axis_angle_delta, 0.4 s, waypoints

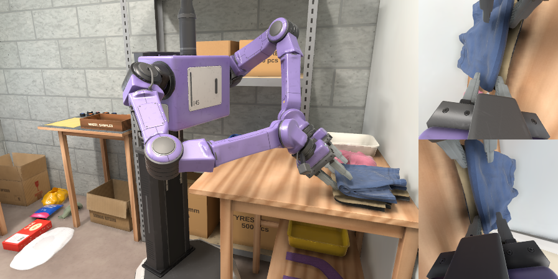R 616 -20 57, 68 38 -63, 61 18 77, 36. L 581 101 56, 77 5 -63, -62 -18 -77, 36. Base. Camera 763 -835 393, -57 77 -28, 80 59 -1

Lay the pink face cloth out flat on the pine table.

right position: -5.9 -1.9 4.2; rotation: -0.51 0.86 0.03 0.2
left position: -6.0 -1.7 4.2
base: 0.0 0.0 0.0
